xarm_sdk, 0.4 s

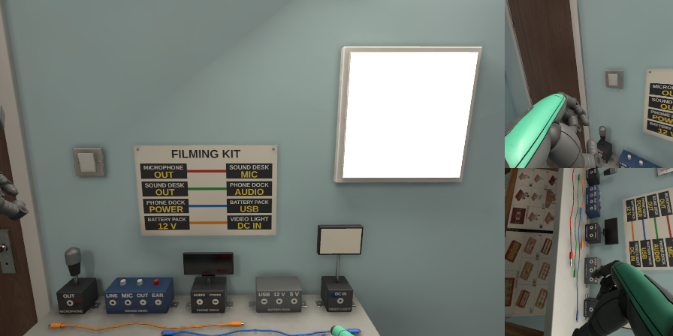R 448 -136 148, 50 -36 -79, 64 77 5, 72, tips 15 -12 123, 15 105 124, 6 44 74, -10 40 66, -21 39 60. L 501 388 426, 70 -8 -71, -51 -75 -42, 14, tips 17 -25 106, 18 -63 107, 6 -44 74, -10 -41 65, -22 -39 59. Base. Head 1 5. Camera 133 2 545, 99 2 -17, 2 -100 0
right.set_servo_cartesian([448.0, -135.5, 147.5, 176.3, 38.0, 137.8])
right.set_gripper_position(637)
right.move_thumb(15.1, -12.3, 123.0)
right.move_index(15.0, 105.4, 123.7)
right.move_middle(5.9, 43.9, 74.2)
right.move_ring(-9.8, 40.1, 66.0)
right.move_little(-21.5, 38.6, 59.9)
left.set_servo_cartesian([500.7, 388.5, 426.1, -149.2, -34.4, -53.1])
left.set_gripper_position(120)
left.move_thumb(16.9, -24.7, 106.4)
left.move_index(17.9, -62.8, 107.5)
left.move_middle(6.0, -43.6, 73.6)
left.move_ring(-9.6, -40.6, 65.5)
left.move_little(-21.6, -39.4, 59.0)
base.move(0.0, 0.0, 0.0)
head.move(1.1, 4.8)

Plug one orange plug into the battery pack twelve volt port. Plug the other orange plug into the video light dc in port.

right.set_servo_cartesian([447.9, -135.7, 147.7, 176.3, 38.0, 137.8])
right.set_gripper_position(635)
right.move_thumb(14.9, -12.0, 123.1)
right.move_index(15.4, 105.6, 124.2)
right.move_middle(5.9, 43.9, 74.1)
right.move_ring(-9.8, 40.6, 66.5)
right.move_little(-21.2, 38.5, 60.4)
left.set_servo_cartesian([508.6, 382.1, 373.3, -149.0, -19.7, -62.3])
left.set_gripper_position(54)
left.move_thumb(18.0, -30.7, 105.7)
left.move_index(18.0, -61.3, 107.0)
left.move_middle(5.9, -43.9, 73.8)
left.move_ring(-9.6, -40.8, 65.4)
left.move_little(-21.4, -39.1, 59.4)
